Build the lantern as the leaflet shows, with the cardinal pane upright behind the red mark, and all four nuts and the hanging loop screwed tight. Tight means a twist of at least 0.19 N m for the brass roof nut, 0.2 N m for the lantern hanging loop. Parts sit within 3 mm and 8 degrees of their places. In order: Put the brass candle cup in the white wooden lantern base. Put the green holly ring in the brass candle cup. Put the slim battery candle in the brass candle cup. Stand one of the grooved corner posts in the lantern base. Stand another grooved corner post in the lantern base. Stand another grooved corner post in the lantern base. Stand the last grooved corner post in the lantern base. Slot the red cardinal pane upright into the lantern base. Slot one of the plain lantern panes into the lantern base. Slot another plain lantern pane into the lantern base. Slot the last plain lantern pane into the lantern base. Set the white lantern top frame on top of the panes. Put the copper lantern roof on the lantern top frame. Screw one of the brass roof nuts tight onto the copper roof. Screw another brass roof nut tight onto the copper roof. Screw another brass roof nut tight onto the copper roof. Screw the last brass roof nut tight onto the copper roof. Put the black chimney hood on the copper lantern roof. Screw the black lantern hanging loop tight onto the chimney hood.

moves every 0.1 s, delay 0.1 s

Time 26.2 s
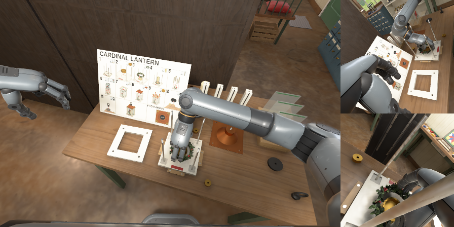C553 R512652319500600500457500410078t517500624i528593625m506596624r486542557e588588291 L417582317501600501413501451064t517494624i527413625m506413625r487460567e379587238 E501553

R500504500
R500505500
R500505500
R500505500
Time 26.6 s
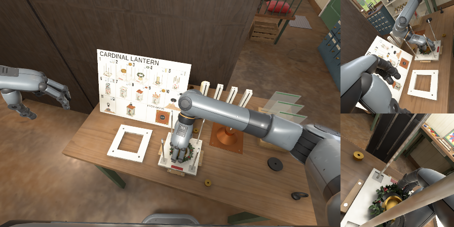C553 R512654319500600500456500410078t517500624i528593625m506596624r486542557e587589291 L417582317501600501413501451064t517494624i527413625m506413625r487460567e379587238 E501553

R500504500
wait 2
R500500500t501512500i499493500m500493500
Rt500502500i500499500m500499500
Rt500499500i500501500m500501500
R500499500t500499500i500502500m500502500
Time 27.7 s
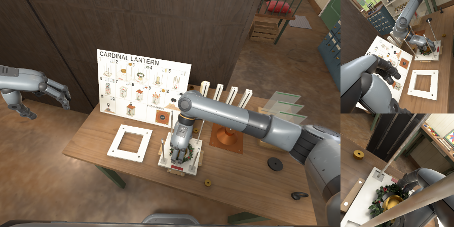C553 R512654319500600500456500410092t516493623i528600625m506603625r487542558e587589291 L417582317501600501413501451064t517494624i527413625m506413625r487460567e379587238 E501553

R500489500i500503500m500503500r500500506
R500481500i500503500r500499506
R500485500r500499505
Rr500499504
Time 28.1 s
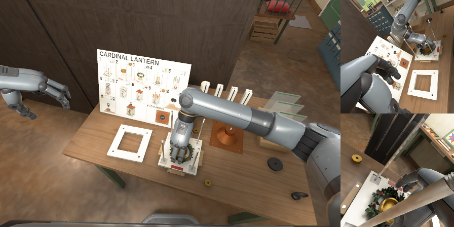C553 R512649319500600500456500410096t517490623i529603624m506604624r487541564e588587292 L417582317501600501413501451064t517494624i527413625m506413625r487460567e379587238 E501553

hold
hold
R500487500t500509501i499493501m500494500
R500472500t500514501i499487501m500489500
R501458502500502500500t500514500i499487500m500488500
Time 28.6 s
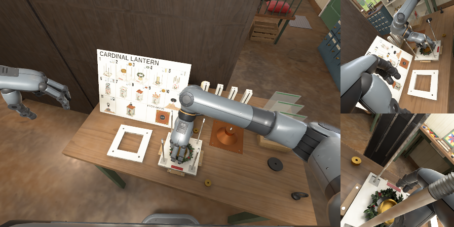C553 R512645319500600500456500410090t517494624i528600625m506601625r487541567e589585292 L417582317501600501413501451064t517494624i527413625m506413625r487460567e379587238 E501553

R503449506500505500500t500506500i499494500m500494500e509479507
R506445516500511500500t500504500m500496500e511476506
R510448526499518500500t500501500i500499500e511477504
R514455534499524500500t500505500i500500499
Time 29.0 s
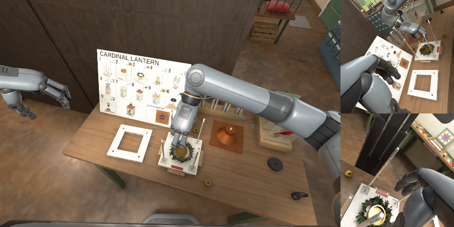C553 R514623324500600501446501416070t517505624i528591625m506592624r487541567e594576294 L417582317501600501413501451064t517494624i527413625m506413625r487460567e379587238 E501553

R516462540500528500500t500511500i500496500m500496500r500500498
R516465542500530500500t501517499i500493500m500493499r500500497
R516467542499531500500t500497500i500498500m500498500r500500501
R516468542500531500500r500500502
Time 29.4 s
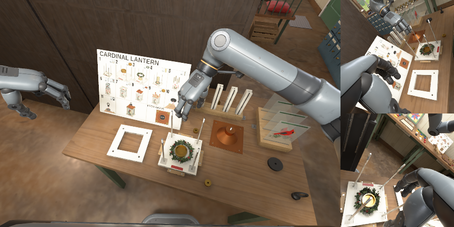C553 R521606341500600500416500446052t517517623i527586625m506586624r487541564e598569294 L417582317501600501413501451064t517494624i527413625m506413625r487460567e379587238 E501553

R517468542500530500500
R517468542501530500500
R516468542501530500500e502482503
R516470542501530500500e500480505
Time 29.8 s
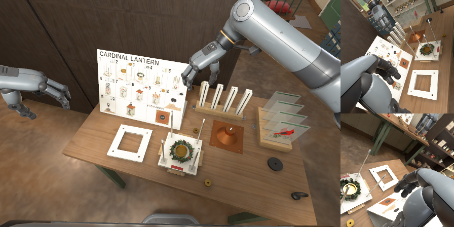C553 R529590362500600500400500495065t517506624i527587625m506588624r487541567e599562295 L417582317501600501413501451064t517494624i527413625m506413625r487460567e379587238 E501553

R517475542500530500500
R516489542500530500500
R516504542501530499500
R515524540501529499500
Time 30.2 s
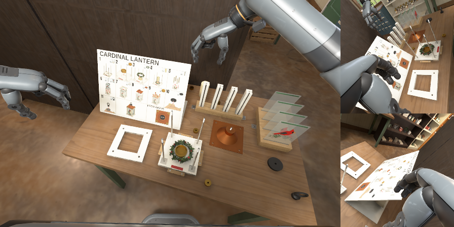C553 R536583378500600499406500534065t517506624i527587625m506588624r487541567e598557297 L417582317501600501413501451064t517494624i527413625m506413625r487460567e379587238 E501553

R514540537501527500500
R514551534501525500500
R513554532501523499500
R511556528501520499500
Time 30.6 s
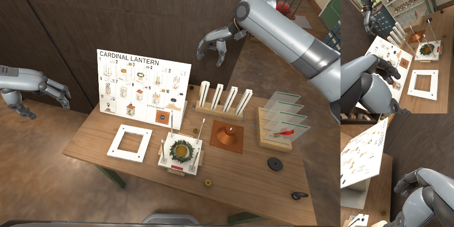C553 R542600394499600499427500568065t517506624i527587625m506588624r487541567e594564298 L417582317501600501413501451064t517494624i527413625m506413625r487460567e379587238 E501553

R509557524501518499500e486518504 L500500500
R506556517501513499500
R504552511501508499500
R502542505501504499500
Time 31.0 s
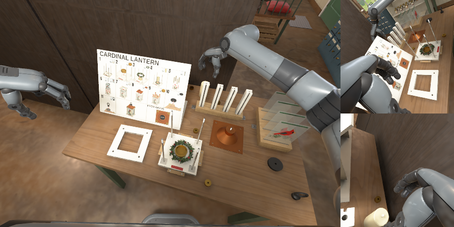C553 R546623403500600499445501583065t517506624i527587625m506588624r487541567e587572300 L417582317501600501413501451064t517494624i527413625m506413625r487460567e379587238 E501553

R500530501
R499516499
hold
hold
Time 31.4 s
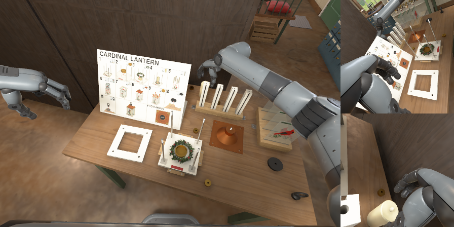C553 R547634404500600499447501585065t517506624i527587625m506588624r487541567e585575300 L417582317501600501413501451064t517494624i527413625m506413625r487460567e379587238 E501553

hold
hold
R500508499t500505500i499495500m500495500
R501515499501500500500
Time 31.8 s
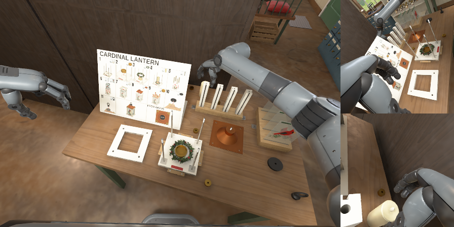C553 R547635404501600500447501585064t517506624i527587625m506588625r487541567e585575300 L417582317501600501413501451064t517494624i527413625m506413625r487460567e379587238 E501553

R501518499i500495500m500495500
R500517500t500504500i500495500m500495500
R500516500t500504500i500495500m500495500
R500513499i500495500m500495500
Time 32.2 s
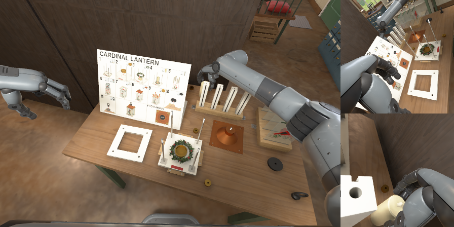C553 R547643404500600500447500585052t517512624i527580625m506581625r487541567e583578300 L417582317501600501413501451064t517494624i527413625m506413625r487460567e379587238 E501553

R500508499t500504500i500495500m500495500
Rt500504500i500495500m500495500
R500500500t500504500i500495500m500495500
Rt500504500i500495500m500495500
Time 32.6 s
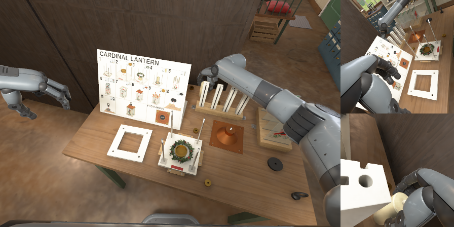C553 R547645404501600500447500585042t517516624i526574625m506575625r487541567e582579300 L417582317501600501413501451064t517494624i527413625m506413625r487460567e379587238 E501553

Rt500504500i500495500m500495500
Rt500500499i500495500m500499500
Rt500505499i500499499m500499499r500500499
Rt501510498i500497499m500497498r500500497
Rt501515498i500496499m500494498
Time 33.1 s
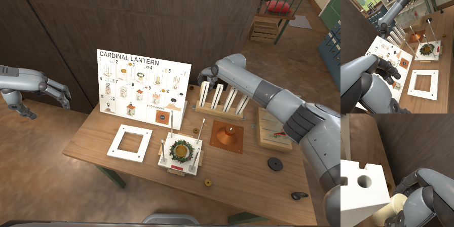C553 R547645404501600500447500585039t517517623i526571625m506573624r487541566e582579300 L417582317501600501413501451064t517494624i527413625m506413625r487460567e379587238 E501553

Ri500494499r500500497
Rm500493499r500500497
Ri499493498r500500497
Ri499493499r500500497
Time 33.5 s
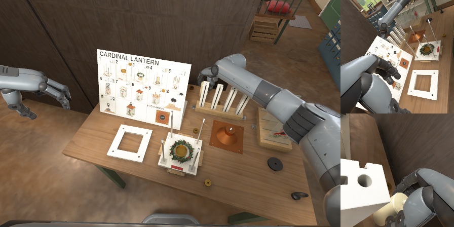C553 R547645404501600500447500585036t517519623i526572625m506572624r487541562e582579300 L417582317501600501413501451064t517494624i527413625m506413625r487460567e379587238 E501553

Rm500493498r500500497
R500498500
R500487500r500501497
R500474500
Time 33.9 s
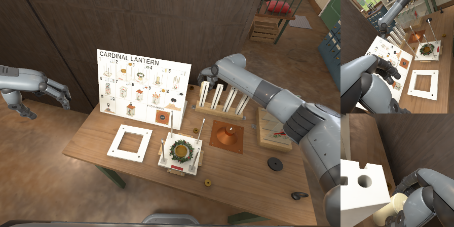C553 R547644404501600500447500585036t517519623i526571625m506572625r487541559e583579299 L417582317501600501413501451064t517494624i527413625m506413625r487460567e379587238 E501553

R499460498e516483499
R497450495500501500500r500501499
R493444491500502500500
R490443487500503500500
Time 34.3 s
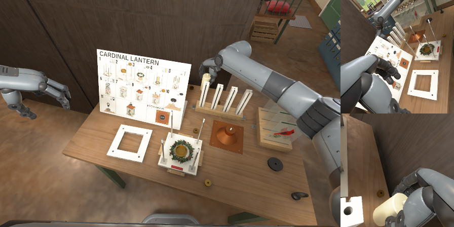C553 R545623402501600501448500586036t517519623i526571625m506572625r487542557e590571298 L417582317501600501413501451064t517494624i527413625m506413625r487460567e379587238 E501553

R488443484500504500500
R485445481499505500500
R484446480499505500500
R483446479499505500500e508480498
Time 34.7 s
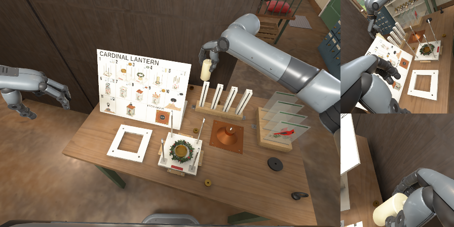C553 R539599394501600501454500589036t517519623i526571625m506572625r486542557e596564297 L417582317501600501413501451064t517494624i527413625m506413625r487460567e379587238 E501553

R483447478500505500500e506478500
R482448477500505500500e503479501
R479453472499507500500e501483501
R474461466499508500500e498486503
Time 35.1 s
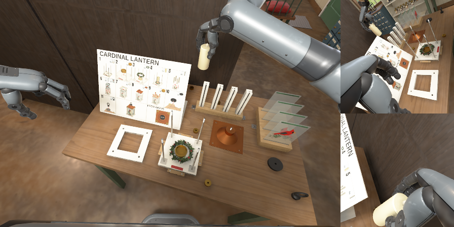C553 R532579386501600501461499592036t517519623i526571625m506572625r486542557e598556297 L417583317501600501413501451064t517494624i527413625m506413625r487460567e379587238 E501553

R469476460499510500500e498489503
R465489456500511500500
R464501454500511500500
R463507454499511500500
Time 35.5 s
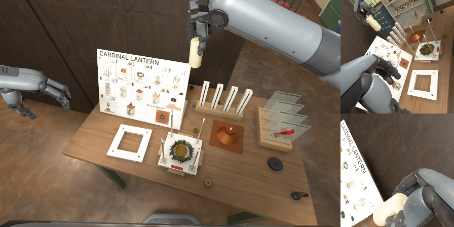C553 R516570366501600501477499597036t517519623i526571625m506572625r486542557e597552299 L417582317501600501413501451064t517494624i527413625m506413625r487460567e379587238 E501553

R464511453499511500500
R464511453499511500500
R464510454499511499500
R464511455500511499500e471486516
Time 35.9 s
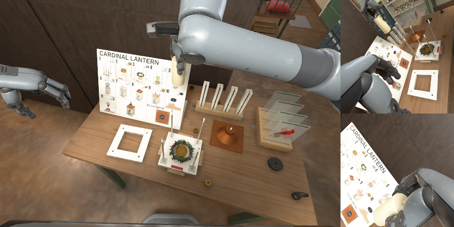C553 R502574348500600501492500600036t517519623i526571625m506572625r486542557e587554304 L417582317501600501413501451064t517494624i527413625m506413625r487460567e379587238 E501553

R467514458500510500500e475471513
R474516464499509500500e476469510
R483518477499506500500e482484507
R492517489e489500503
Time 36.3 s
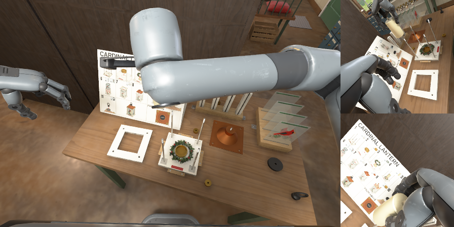C553 R489582331501600501507499600036t517519623i526571625m506572625r486542557e577545309 L418582317501600501413501451064t517494624i527413625m506413625r487460567e380587238 E501553

R498511496e498503501
hold
L501500500
L500500499
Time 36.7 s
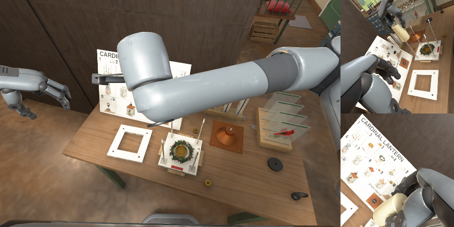C553 R488586330501600500508500600036t517519623i526571625m506572625r486542557e576546309 L417583317501600501413501451064t517494624i527413625m506413625r487460567e379587238 E501553

hold
hold
B504500500
B517500500
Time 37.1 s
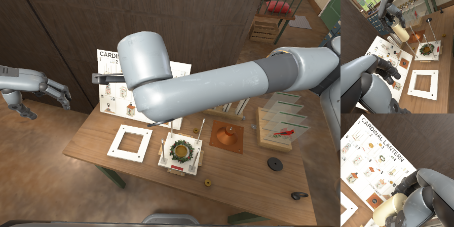C553 R488585330501600500508500600036t517519623i526571625m506572625r486542557e577546310 L417583317501600501413501451064t517494624i527413625m506413625r487460567e379587239 E501553

B532500499
B544500499
B547500499
R500502505 B543500499
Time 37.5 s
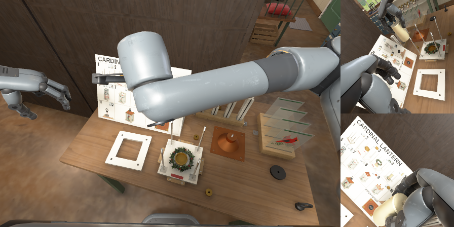C553 R488585330501600500508500600036t517519623i526571625m506572625r486542557e577546312 L417582317501600501413501451064t517494624i527413625m506413625r487460567e379587241 E501553

B530500500
B512500499
B493500491
B476500476
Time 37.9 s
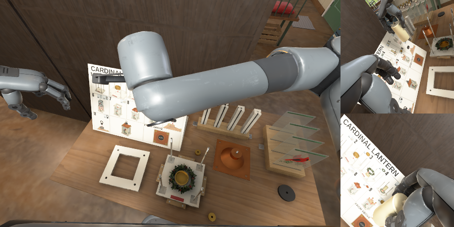C554 R488586329501600499508501600036t517519623i526571625m506572625r486542557e577545304 L417583316501600500413501451064t517494624i527413625m506413625r487460567e380587234 E501553

L502497491 B461501459
R503497495 B451502447
B447503441
R501500501500501500500 L501500502 B449503444
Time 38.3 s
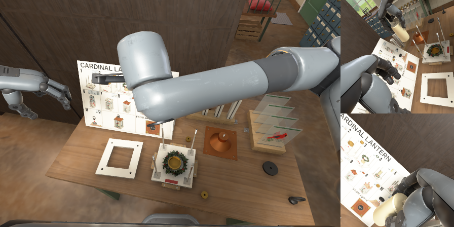C553 R488585330501600500508500600036t517519623i526571625m506572625r486542557e578546305 L418582317501600501413501451064t517494624i527413625m506413625r487460567e380587239 E501553

B455502453
B467501468
L497501501 B483500485
R498502504 L497502503
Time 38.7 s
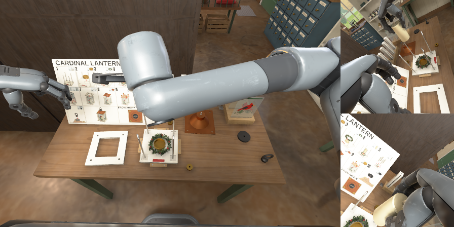C553 R488585330501600501508499600036t517519623i526571625m506572625r486542557e576546311 L418582318501600501413501451064t517494624i527413625m506413625r487460567e379587240 E501553

hold
hold
R500499499500499500500
hold
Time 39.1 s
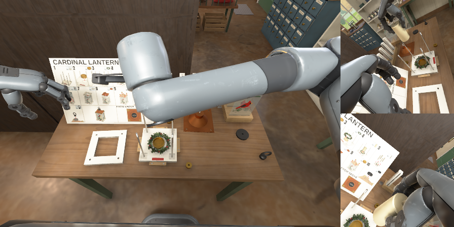C553 R488586329501600500508500600036t517519623i526571625m506572625r486542557e576546308 L417583317501600500413501451064t517494624i527413625m506413625r487460567e380587237 E501553

hold
hold
hold
hold
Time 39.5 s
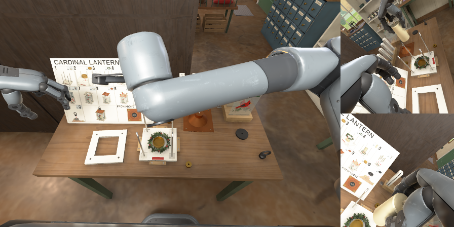C553 R488585330501600500508500600036t517519623i526571625m506572625r486542557e576546309 L417582317501600501413501451064t517494624i527413625m506413625r487460567e379587238 E501553

R498512499
R497527498501500501500
R498543499
R500553501
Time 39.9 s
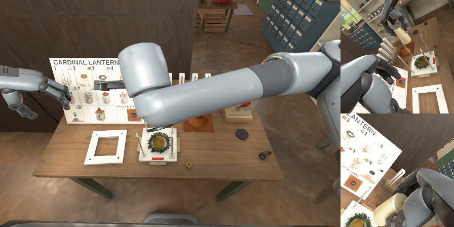C553 R487593330501600501508499600036t517519623i526571625m506572625r486542557e576551310 L417582317501600501413501451064t517494624i527413625m506413625r487460567e379587238 E501553

R500559501e499525498
R500561500e496523498
R500558499e496524497
R500552498e497525496
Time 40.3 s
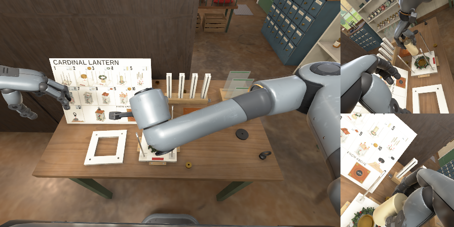C553 R487619330501600501508499600036t517519623i526571625m506572625r486542557e575562308 L417583317501600501413501451064t517494624i527413625m506413625r487460567e379587238 E501553

R501540499e496518497
R501527500
R500513500
hold
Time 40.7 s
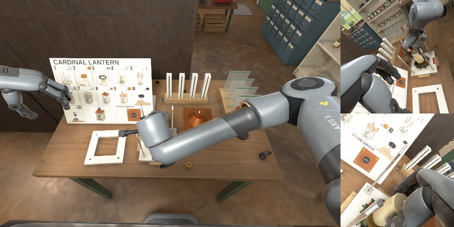C553 R487635330501600501508499600036t517519623i526571625m506572625r486542557e573568307 L417582317501600501413501451064t517494624i527413625m506413625r487460567e379587238 E501553

hold
hold
hold
R501500500
R500501500500501500500
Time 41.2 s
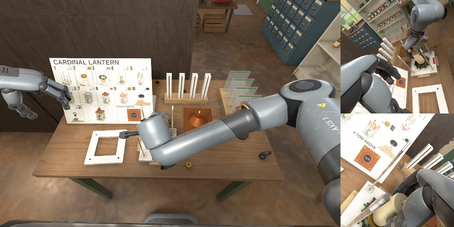C553 R487635330501600501508499600036t517519623i526571625m506572625r486542557e574568307 L417582317501600501413501451064t517494624i527413625m506413625r487460567e379587238 E501553

R500503500
R500504500
R500505500
R500505500
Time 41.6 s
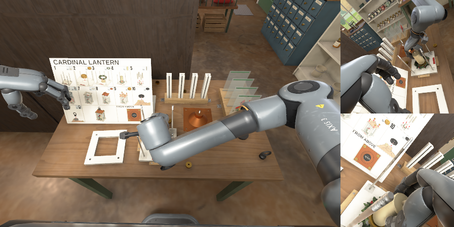C553 R487637330501600501509499600036t517519623i526571625m506572625r486542557e573569307 L417582317501600501413501451064t517494624i527413625m506413625r487460567e379587238 E501553

R500505500
R500505500
R500505500
R500505500
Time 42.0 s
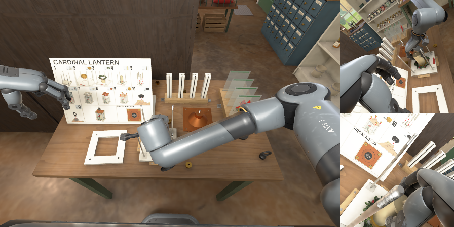C553 R487639330501600501508499600036t517519623i526571625m506572625r486542557e573570307 L417582317501600501413501451064t517494624i527413625m506413625r487460567e379587238 E501553

R500504500
R501503499
hold
hold
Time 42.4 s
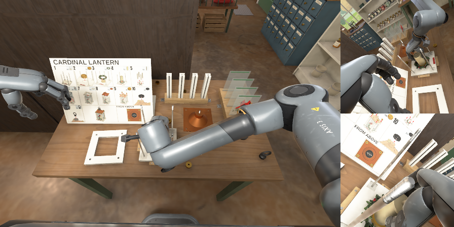C553 R487641330501600501508499600036t517519623i526571625m506572625r486542557e573571307 L417582317501600501413501451064t517494624i527413625m506413625r487460567e379587238 E501553

R500499500t500511498m500494498
Rt500505499i500497499m500497499
Rt500499500i500501500m500501500
R500499500
R500498500t500499500i500502500m500502500
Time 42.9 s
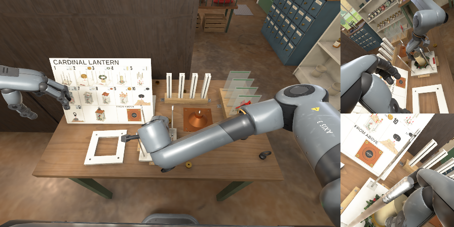C553 R487641330501600501509499600039t517517623i526572625m506573625r486542557e573571307 L417582317501600501413501451064t517494624i527413625m506413625r487460567e379587238 E501553

Rt500498500i500502500m500502500
Rt500496500i500504500m500504500
R500498500t500492500i501510500m500509500r500499504
R500489500t500494500r500499505
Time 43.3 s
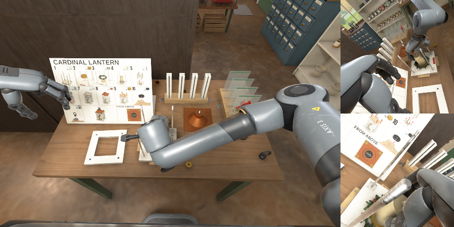C553 R487640330501600501508499600047t517513623i526577625m506578625r487542557e573570307 L417582317501600501413501451064t517494624i527413625m506413625r487460567e379587238 E501553

R500481500t500497500r500499505e502488503
R500485500r500499505
Rr500499505
hold
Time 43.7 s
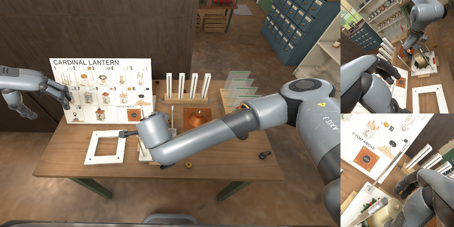C553 R487634330500600501508499600056t517510623i527583625m506583625r487541564e573567308 L417583317501600501413501451064t517494624i527413625m506413625r487460567e379587238 E501553

hold
Rr500500501
Lt500502500i500497500m500505499
Lt500507501i501491501m500519490
Lt500514500i501486500m500538471
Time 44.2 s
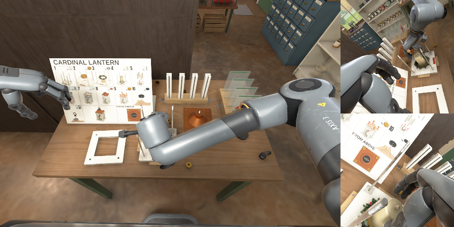C553 R487634330501600501508499600056t517510623i527583625m506583625r487540567e573567308 L417583317501600501413501451065t517495624i527412625m506416624r487460567e379587238 E501553

Lt500516498i501486499m500537456
Lt500512497i501491498m500523461
hold
Lm500501492
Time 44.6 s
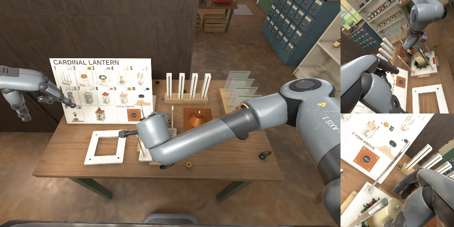C553 R487634330501600501508499600056t517510623i527583625m506583625r487540567e573567308 L417583317501600501413501451069t516511622i529396624m506456579r487460567e379587238 E501553

hold
Lm500500499
hold
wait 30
R501498500 L501499501t501498501i500501500
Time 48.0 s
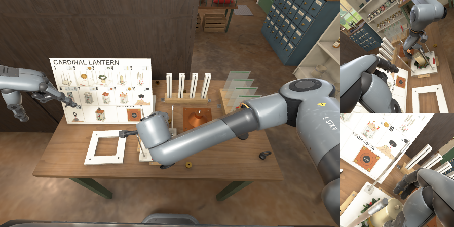C553 R487634330501600501508499600056t517510623i527583625m506583625r487540567e573567308 L417583317501600501413501451071t516513621i529395624m506456575r487460567e379587238 E501553

R501487500 L507494507500497500500t500487502i499510501
R501473500 L516490516500493500500t500481502i498516501
R503459501500499500500 L527490527500487500500i499515501
R507450502500498500500e513474501 L537493536500483500500t500488500i499513500
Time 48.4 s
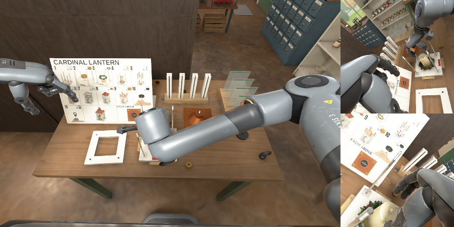C553 R487624330500600501508499600056t517510623i527583625m506583625r487540567e576563308 L424579324501600500418501442047t517497624i528410625m506456575r487460567e378583244 E501553

R517446505500495500500e525468496 L542495541501481500500t500488500i499512500
R527448508500492500500e535467489 L544496543501480500500t500491500i499510500
R536453510500489500500 L545496544501480500500i499505500
R543458511499487500500 L545497544501480500500i500503500e512483551
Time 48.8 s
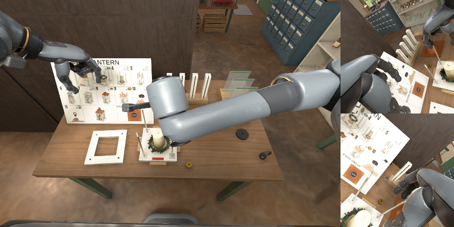C553 R498601333500600502497498600056t517510623i527583625m506583625r487540567e590549303 L442577342500600499438499421030t517486624i526422625m506456575r487460567e377570262 E501553

R547462513499486499500 L545500544502480500500e522495554
R548464514500486499500 L545504543502480499500t500501500i500503500
R548464514500486500500 L544509543502480499500t500496499i499507499m500500498r500500498
R548464512499485500500 L543513542501480500500t500499500i500502500m500500499r500501500
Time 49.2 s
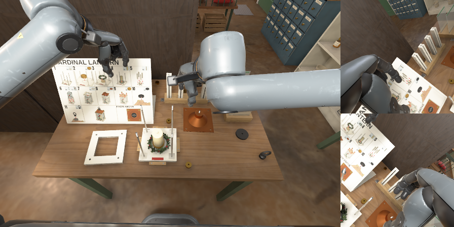C553 R521583339500600501473499596056t517510623i527583625m506583625r487540567e611538283 L463580363501600499468500405026t517484623i526426625m506456574r487460566e388569285 E501553

R550467508499484500500 L543516541501481500500i500498500m500500501
R553472504500484500500 L543519541502481500500m500500501r500500501
R556482494500483500500 L543520541502481500500
R557491484500481500500 L542521541501481500500
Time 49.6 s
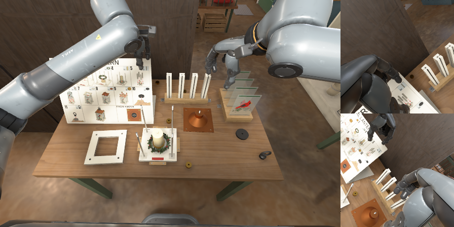C553 R541573339500600501452499588056t517510623i527583625m506583625r487540567e621529257 L479587379501600500492500400028t517484624i526423625m506456575r487460567e409571302 E501553

R555501475499481500500 L540525539501482501500
R552508469499482500500 L537531535501483501500
R550512466499482500500 L529538527502487500500
R549513467499482499500e492496455 L518542518502491500500
